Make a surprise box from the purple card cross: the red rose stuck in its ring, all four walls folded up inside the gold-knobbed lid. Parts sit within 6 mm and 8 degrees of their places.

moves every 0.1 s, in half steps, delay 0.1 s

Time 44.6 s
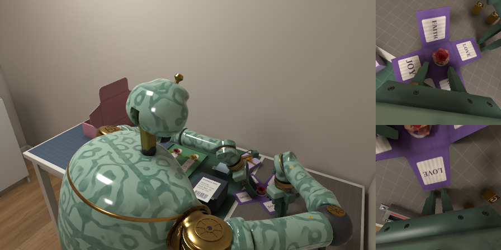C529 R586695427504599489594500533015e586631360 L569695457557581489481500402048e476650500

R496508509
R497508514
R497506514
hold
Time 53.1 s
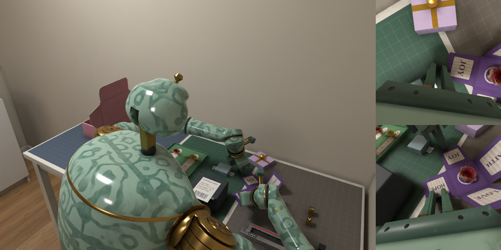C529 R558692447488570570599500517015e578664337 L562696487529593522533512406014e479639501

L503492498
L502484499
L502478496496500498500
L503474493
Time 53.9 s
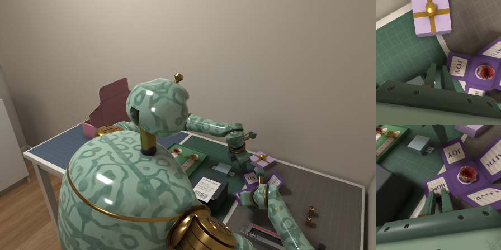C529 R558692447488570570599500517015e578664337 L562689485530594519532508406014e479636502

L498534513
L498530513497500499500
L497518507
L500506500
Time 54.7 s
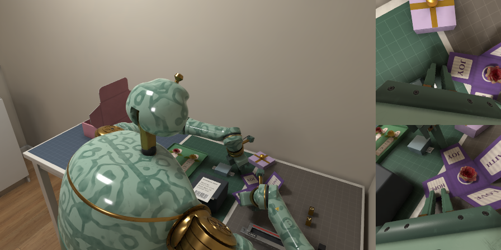C529 R558692447488570570599500517015e578664337 L562696486531594516532505405015e477640502

L502482496480500493500
L503478493479500492500
L503476489479500492500
L506474483478500494500
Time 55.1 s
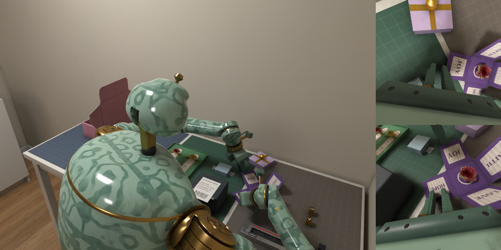C529 R558692447488570570599500517015e578664337 L562692485535594503532491406015e474642504

L508472474479502501500
L512474465482504509500
L514478457485504514500
L517482455488504514500
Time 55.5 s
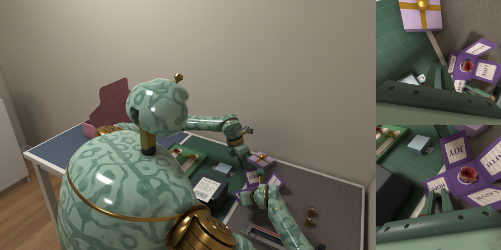C529 R558692447488570570599500517015e578664337 L564686480535593488531477408015e475641503

L516490453491504512500
L518498452493504509500
L517506457
L512510462498500501500
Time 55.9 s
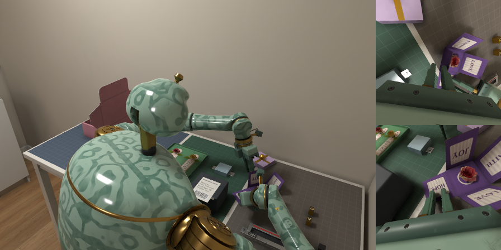C529 R558692447488570570599500517015e578664337 L568684470526595481531473409015e484638498

L509512472
L508512481
hold
L500500504
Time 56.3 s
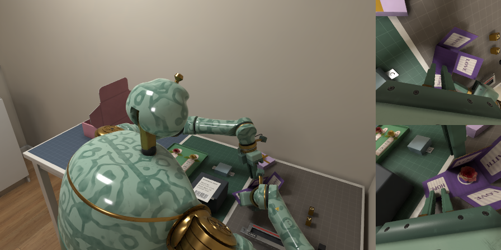C529 R558692447488570570599500517015e578664337 L570686463525595480531472409015e487640495

L493490520
L488482535
L485484544500502504500
L484490547501502509500
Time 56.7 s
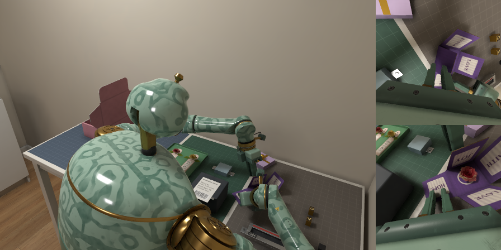C529 R558692447488570570599500517015e578664337 L569684467525595480531472409015e485638497

L487496545501502509500
L490498541501502509500
L498492532497504511500
L508484516492504514500
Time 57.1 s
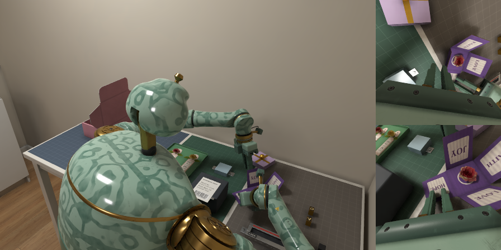C529 R558692447488570570599500517015e578664337 L565683477519596480532475408015e484635499

L516478500494504513500
L516480488496504509500
L510490489499502505500
hold
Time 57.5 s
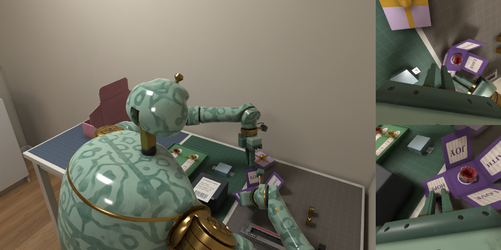C529 R558692447488570570599500517015e578664337 L568679478509597475531474409015e491629494

L503500501
L501500502
hold
hold
L501500502500500500540
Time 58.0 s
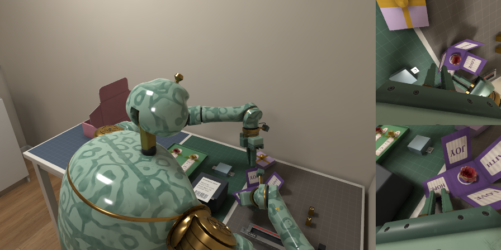C529 R558692447488570570599500517015e578664337 L568678477508597476531474409015e492629493

L501500502500500500540
L500500500500500500540
L500500500500500500540
L500500500500500500540
L500500500500500500540
L501502502500500500540
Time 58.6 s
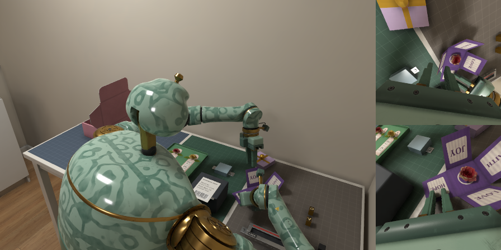C529 R558692447488570570599500517015e578664337 L568678477508597476531474409044e492629493

L501502502500500500540
L500500500500500500540
L500500500500500500515
L502500499
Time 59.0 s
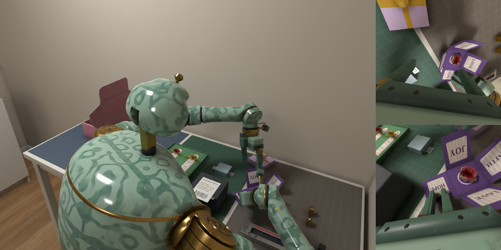C529 R558692447488570570599500517015e578664337 L568678477508597476531474408110e492629493

L507498484
L511496468497500499500
L515496459
L515498456497502499500
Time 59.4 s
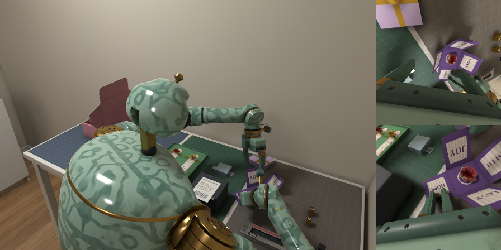C529 R558692447488570570599500517015e578664337 L570678473509596475531473409110e493629492

L515512459
L514528461e515526479
L519520449
L523504430
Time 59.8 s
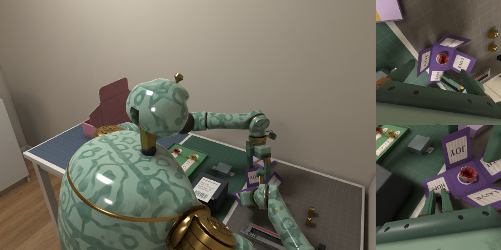C529 R558692447488570570599500517015e578664337 L573681463509596474530472409110e497632487

L523498430
L520502439503500501500
L511510461515500505500
L507518480527500510500
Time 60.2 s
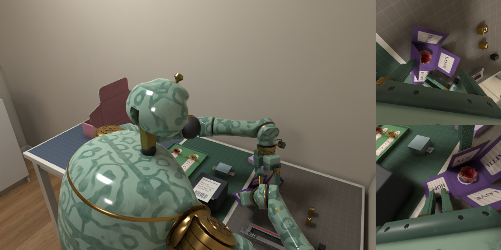C529 R558692447488570570599500517015e578664337 L578681449508597476530475408110e503632479

L504522491532500511500
L502522499532500511500
L496512509520500507500
L493502520
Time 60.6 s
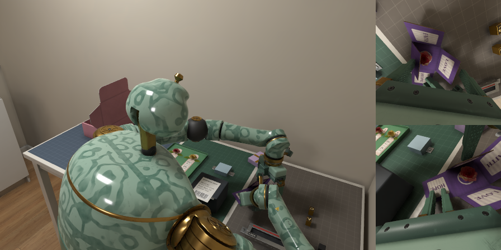C529 R558692447488570571599500517015e577664337 L579686447500600499531499405110e509628469

L489494537
L488492542
L487498536
L488508523
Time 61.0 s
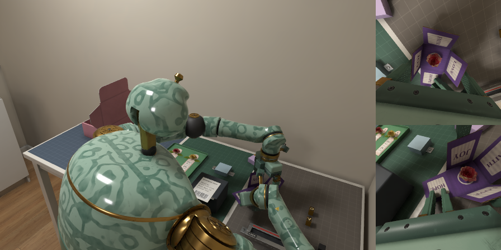C529 R558692447488570570599500517015e578664337 L576685455500600500531500405110e507627473

L494528510
L500544504
L501548502
L501544502
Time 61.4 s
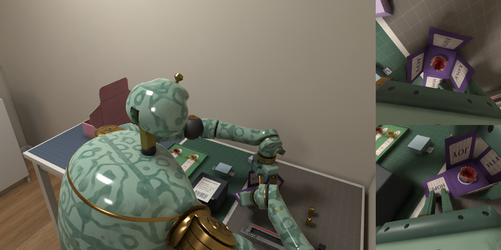C529 R558692447488570570599500517015e577664337 L575691457500600500531500405110e505630475

L500532500
L500518500
hold
L501506502
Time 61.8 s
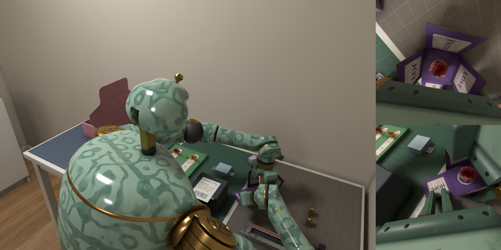C529 R558692447488570570599500517015e578664337 L575697457500600500531500405110e505634474

hold
hold
L501506502498500501490
L501504502497500499490
L501504497497500499476
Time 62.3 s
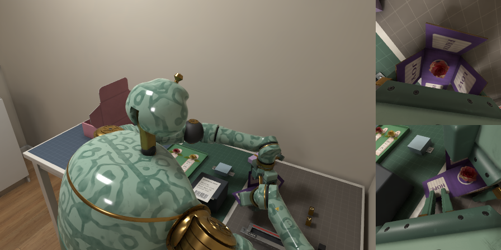C529 R558692447488570571599500517015e577664337 L575697457500600501532501405101e506634474

hold
hold
hold
R502508499496502500500 L501504497497500499495
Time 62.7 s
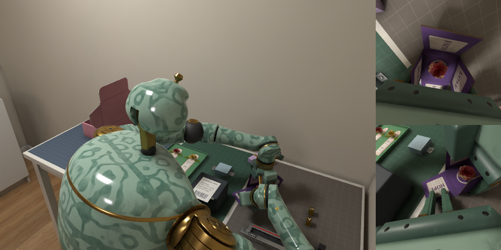C529 R558692447488570570599500517015e578664337 L575697457500600501532501405081e505634474

R501496502
R490488499497498502500
R473484493499492505500
R454488486499488505500
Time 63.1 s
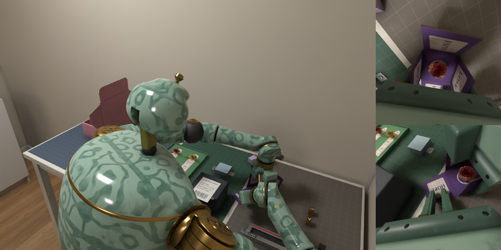C529 R557691447487571569599501517016e578664338 L575697457500600501532501405081e505634474

R439492480498482508500
R440496482497482511500
R455498487498486508500
R474502492499490505500
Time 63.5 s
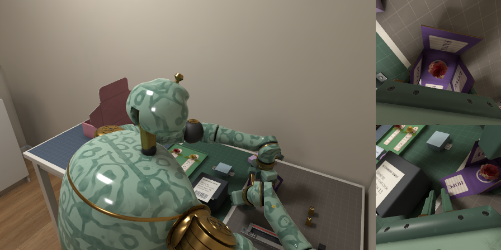C529 R546689444475571566596507528016e578664338 L575697457500600500532500405081e505634474

R495506499499496505500
R508508502499500505500
R511510503
R509512504
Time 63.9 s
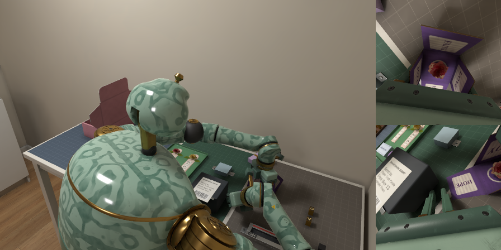C529 R543690443470570564594511532016e578664338 L575697457500600501532500405081e505634474

R505514501
R503510501
R504506500
R508506502
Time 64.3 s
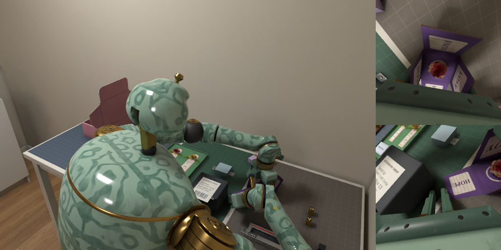C529 R545692443470570565594511532015e577665337 L575697457500600500532500405081e505634474

R514506503
R515506505
R512504504 L499504498498500501500
hold
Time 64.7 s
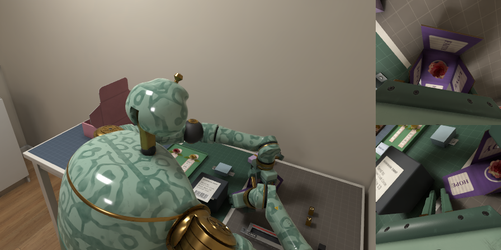C529 R546692444469570564594512533014e577665338 L575697457500600501532500405081e505634474

R508500502
R508496502
R507490503
R507482503
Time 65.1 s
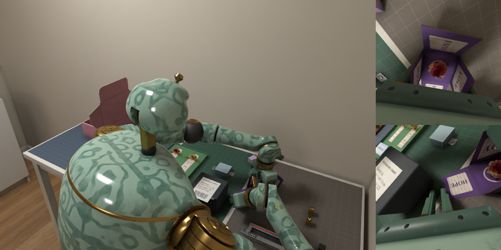C529 R546692444469570564594512532014e577664338 L575697457500600501532501405081e505634474

R508476502501500495500
R512474504
R513476506503502493500
R509490504503502493500
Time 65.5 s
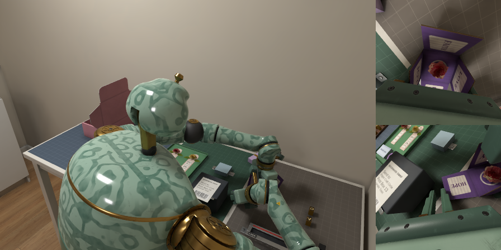C529 R547688444469571564594511533014e579662339 L575697457500600501532501405081e505634474

R500514500
R492530498
R491532496501500495500
R493524497 L498504497
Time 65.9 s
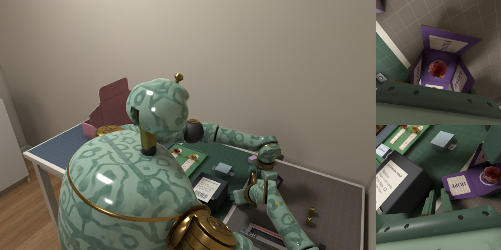C529 R546689444471571565594509532015e578663338 L575697457500600501532501405081e505634474

R497512499
R503504501
R507502503
R508498502501502495500
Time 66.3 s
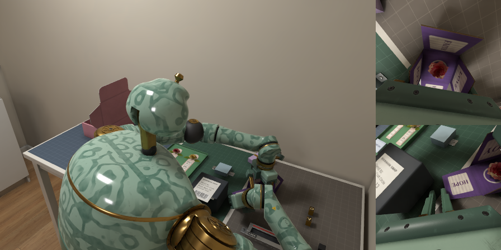C529 R546693444473571565594506533015e577664338 L575697457500600501532501405081e505634474

R507492503504502488500
R509484504506500483500
R509478504509500480500
R513474506514500485500
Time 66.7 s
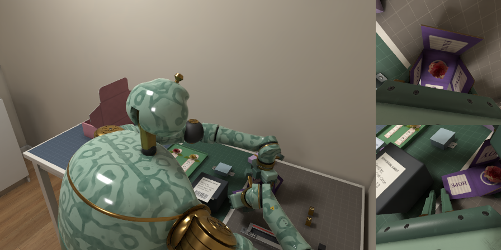C529 R546691444478571567594499533014e578663338 L575697457500600501532501405081e505634474

R517472506516500488500
R526468508516500492500
R532468511516500495500
R541470515513500499500
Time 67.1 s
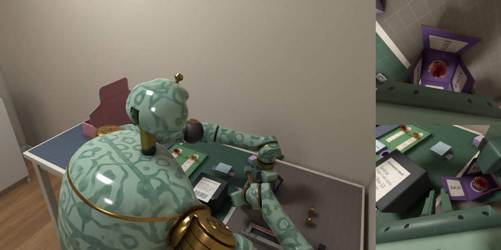C529 R549685445483565574594487533014e578662335 L575697457500600501532501405081e506634474

R551476516513500502500
R551478516511500503500
R548486513508500502500
R537492511
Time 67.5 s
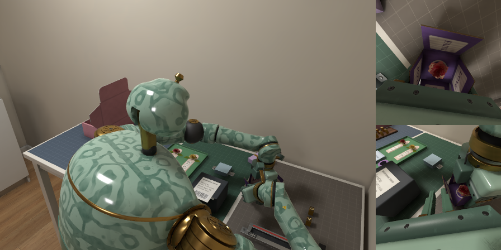C529 R559679448482557580593485532015e579661333 L575697457500600501532501405081e506634474

hold
R489498497501500502500
R465500488501500506500
R453504484502500511500
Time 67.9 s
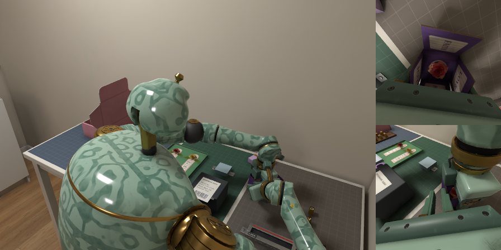C529 R563678449481556581594485532015e579660333 L575697457500600501532501405081e506634474

R448510482501500513500
R462514479499502514500
R486516473499506514500
R511518468500510512500
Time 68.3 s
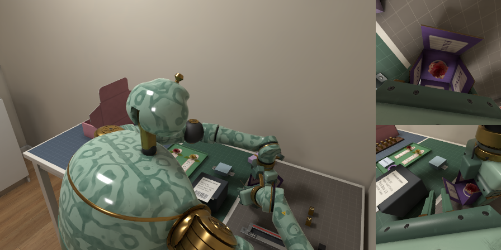C529 R553680445477553581595494531015e577664329 L575697457500600501532501405081e506634474

R532522464502518508500
R540522469503520505500
R533518478502516503500
R519512489500510500500
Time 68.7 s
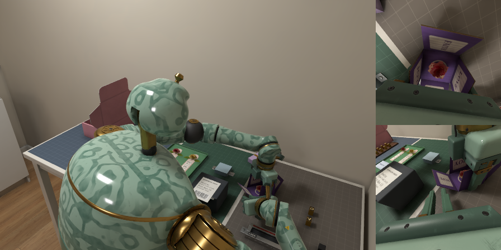C529 R559685438483551585598500520016e573666319 L575697457500600501532501405081e505634474

R507504496
R502500499
hold
hold
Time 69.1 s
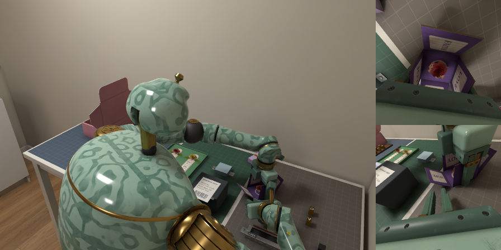C529 R562686436487551585599500515016e572666317 L575697457500600501532501405081e506634474

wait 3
R513504502500504500540
R528508504501508502540
R538512505503510501540
R539512507502510499540
R533510513500512500540
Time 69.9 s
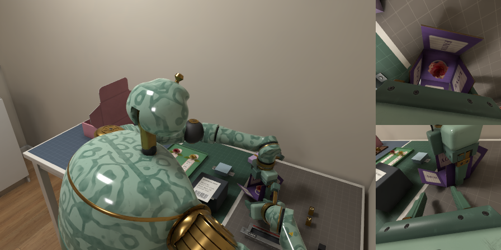C529 R567688437491550586599501511067e572667317 L575697457500600501532501405081e506634474

R527508521500514500515
R523502531502514499500
R524496532501512497500
R533490527
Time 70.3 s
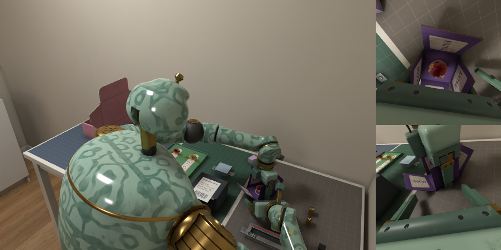C529 R573690442499549587600501501110e571670321 L575697457500600501532501405081e506634474

R540488520
R532490518500490500500
R520496518498478501500
R510498517498468501500
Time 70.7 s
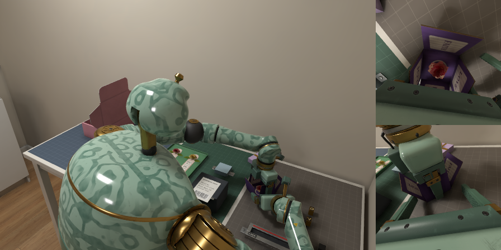C529 R580688447499550587600500502110e574668327 L575697457500600501532501405081e506634474

R502498515500464500500
R498496515502466499500
R493494516500468500500
R482492513500480500500
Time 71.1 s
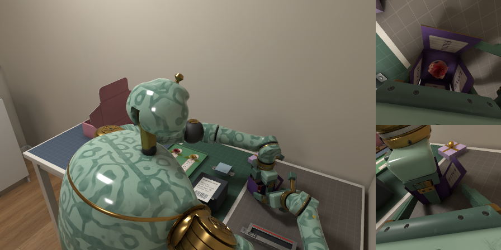C529 R581688451477550584596500527110e578663334 L575697457500600501532501405081e506634474

R473490509
R479492503500498500500
hold
hold
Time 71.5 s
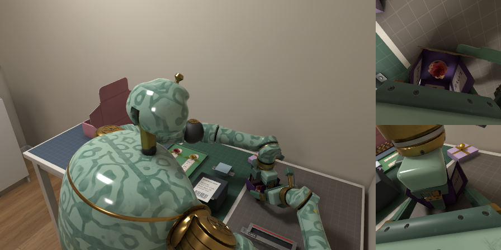C529 R577686453469550581594500535110e579663337 L575697457500600501532501405081e506634474

hold
R500500500500500500490
R500502500500500500490
R500502500500500500490
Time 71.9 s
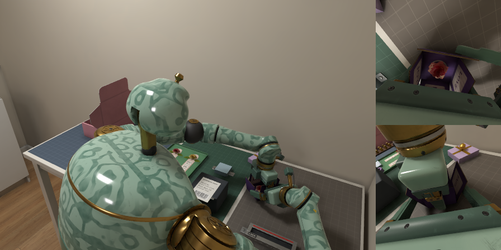C529 R577686453469550581593500536100e579663337 L575697457500600501532501405081e506634474

R500502500500500500490
R499500498500500500490
R499500498500500500492
hold
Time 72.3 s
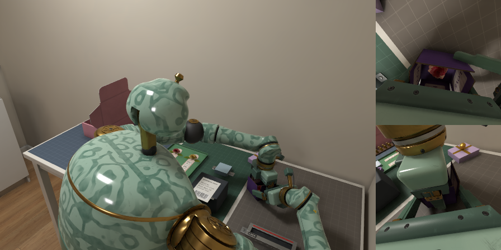C529 R577686453469550581593500536082e578663337 L575697457500600501532501405081e506634474

hold
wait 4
R497498499
hold
hold
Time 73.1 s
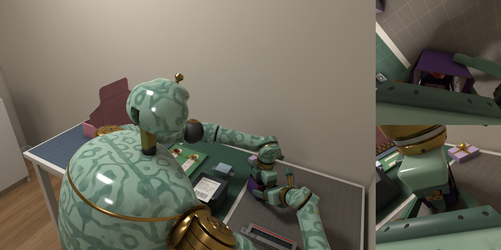C529 R577686453469550581593500536082e578663337 L575697457500600501532501405081e506634474

hold
L500500500500500500500
hold
hold
hold
L499500498500500500523
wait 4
